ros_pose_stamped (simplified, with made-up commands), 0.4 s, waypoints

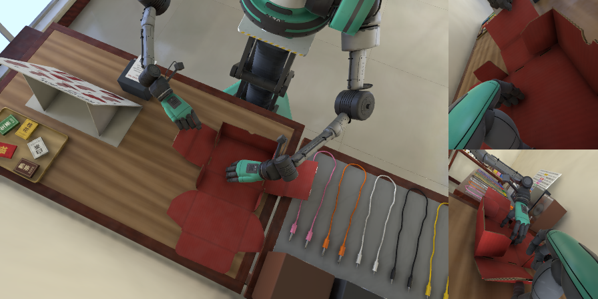R 490 -123 91, 16 43 -89, 33 82 46, 30, tips 16 16 107, 16 78 108, 6 44 74, -10 40 66, -22 39 60. L 551 109 15, 2 -2 -100, -23 97 -2, 88, tips 14 8 123, 21 -96 125, 4 -93 124, -12 -98 121, -27 -97 106. Base. Camera 822 120 975, -32 -11 -94, -42 91 3
right_pose: {position: {x: 0.4898, y: -0.1235, z: 0.0905}, orientation: {x: 0.182, y: 0.955, z: 0.233, w: 0.038}}
right_gripper: {position: 0.0296}
right_thumb: {thumb_x: 0.0159, thumb_y: 0.0162, thumb_z: 0.1068}
right_index: {index_x: 0.0159, index_y: 0.0780, index_z: 0.1079}
right_middle: {middle_x: 0.0061, middle_y: 0.0436, middle_z: 0.0743}
right_ring: {ring_x: -0.0096, ring_y: 0.0400, ring_z: 0.0656}
right_little: {little_x: -0.0216, little_y: 0.0392, little_z: 0.0597}
left_pose: {position: {x: 0.5514, y: 0.1088, z: 0.0153}, orientation: {x: -0.113, y: 0.993, z: -0.009, w: 0.009}}
left_gripper: {position: 0.0878}
left_thumb: {thumb_x: 0.0135, thumb_y: 0.0080, thumb_z: 0.1231}
left_index: {index_x: 0.0207, index_y: -0.0963, index_z: 0.1253}
left_middle: {middle_x: 0.0037, middle_y: -0.0932, middle_z: 0.1241}
left_ring: {ring_x: -0.0123, ring_y: -0.0975, ring_z: 0.1214}
left_little: {little_x: -0.0274, little_y: -0.0974, little_z: 0.1058}
base: {forward: 0.0000, left: 0.0000, turn_left: 0.000}

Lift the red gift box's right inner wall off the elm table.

right_pose: {position: {x: 0.4932, y: -0.0730, z: 0.1253}, orientation: {x: 0.183, y: 0.960, z: 0.209, w: 0.034}}
right_thumb: {thumb_x: 0.0159, thumb_y: 0.0158, thumb_z: 0.1066}
right_index: {index_x: 0.0161, index_y: 0.0781, index_z: 0.1088}
right_ring: {ring_x: -0.0097, ring_y: 0.0401, ring_z: 0.0653}
right_little: {little_x: -0.0210, little_y: 0.0393, little_z: 0.0590}
left_pose: {position: {x: 0.5494, y: 0.1088, z: 0.0001}, orientation: {x: -0.112, y: 0.994, z: -0.004, w: 0.000}}
left_gripper: {position: 0.0830}
left_thumb: {thumb_x: 0.0148, thumb_y: 0.0021, thumb_z: 0.1243}
left_index: {index_x: 0.0208, index_y: -0.0959, index_z: 0.1253}
left_middle: {middle_x: 0.0037, middle_y: -0.0974, middle_z: 0.1256}
left_little: {little_x: -0.0274, little_y: -0.0976, little_z: 0.1057}
base: {forward: 0.0000, left: 0.0002, turn_left: 0.001}
